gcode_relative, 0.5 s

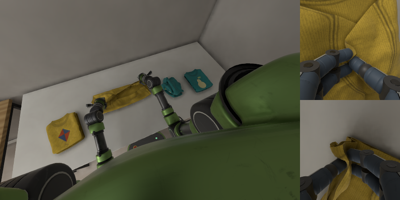R 602 -164 37, 47 1 -88, -77 -48 -42, 0, tips 0 -12 146, 12 4 147, -12 5 147. L 513 183 43, 47 1 -88, 82 -36 43, 0, tips 0 7 146, 12 -5 147, -12 -3 148. Base. Camera 88 -24 764, 39 -17 -90, -39 -92 0

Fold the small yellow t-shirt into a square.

T1 G91 G1 X-4.3 Y-2.4 Z-0.5 A0.3 B4.3 C-1.3 S23.4
T1 M100 (thumb) 0.0 -42.9 15.9
T1 M100 (index) 0.0 40.8 11.5
T1 M100 (middle) 0.0 41.2 11.3
T2 G91 G1 X4.1 Y-2.2 Z2.5 A0.0 B0.0 C0.0 S13.5
T2 M100 (thumb) 0.0 41.4 16.1
T2 M100 (index) 0.0 -36.9 10.8
T2 M100 (middle) 0.0 -37.4 11.3
